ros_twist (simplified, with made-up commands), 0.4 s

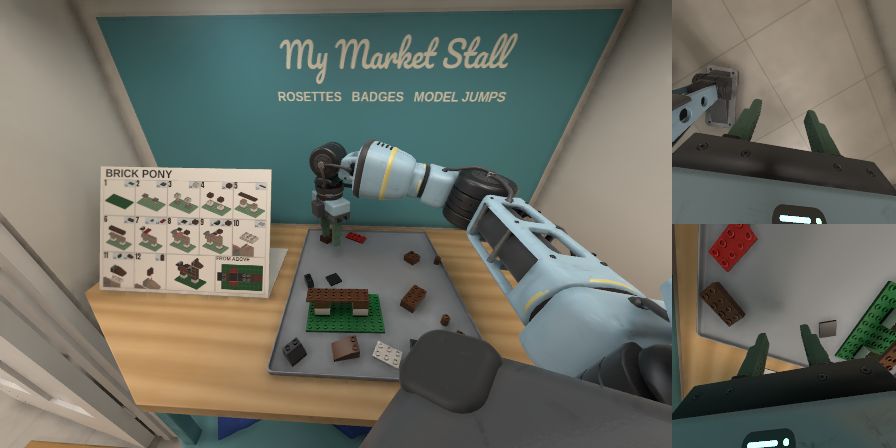R 562 -412 941, -1 -1 -100, -97 23 1, 45. L -33 293 260, -32 0 -95, 1 100 0, 60. Base. Head -45 31. Camera 194 -64 1285, 61 -61 -52, -71 -71 0

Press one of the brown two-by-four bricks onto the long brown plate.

right_twist: {linear: {x: 0.152, y: -0.126, z: -0.033}, angular: {x: 0.00, y: 0.01, z: 0.63}}
right_gripper: {position: 0.045}
left_twist: {linear: {x: 0.000, y: 0.000, z: 0.000}, angular: {x: 0.00, y: 0.00, z: 0.00}}
left_gripper: {position: 0.060}
cmd_vel: {linear: {x: 0.000, y: 0.000}, angular: {z: 0.000}}
head: {pan: 0.00, tilt: 0.00}
